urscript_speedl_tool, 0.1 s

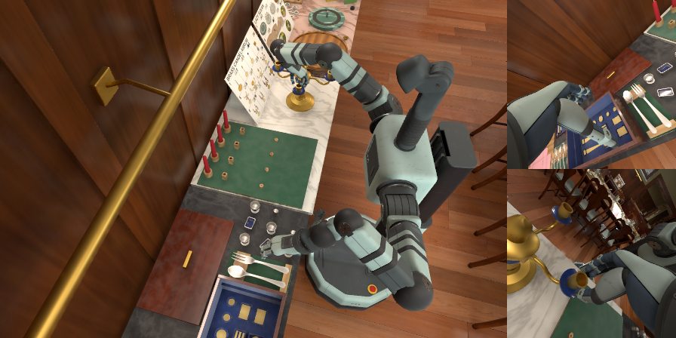R 179 1102 1208, 0 100 0, 94 0 -35, 33, tips 12 16 105, 20 63 105, 5 62 106, -9 34 55. L 61 989 373, 0 100 0, 100 0 -10, 81, tips 13 10 103, 18 -89 104, 3 -89 105, -11 -90 102. Base. Camera 1344, -2 83 56, 100 2 0

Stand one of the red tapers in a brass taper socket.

speedl(in_tool([-0.088, -0.185, -0.056, 0.04, 0.00, -1.56]), a=5) # right
rq_move(167) # right
set_thumb([-0.010, -0.076, 0.020]) # right
set_index([0.000, 0.017, 0.010]) # right
set_middle([0.000, 0.027, 0.020]) # right
set_ring([0.000, 0.000, 0.000]) # right
speedl(in_tool([0.001, 0.003, -0.002, 0.00, 0.00, 0.00]), a=5) # left
rq_move(0) # left
set_thumb([0.000, 0.000, 0.000]) # left
set_index([0.000, 0.000, 0.000]) # left
set_middle([0.000, 0.000, 0.000]) # left
set_ring([0.000, 0.000, 0.000]) # left
set_base([0.000, 0.000, 0.00])
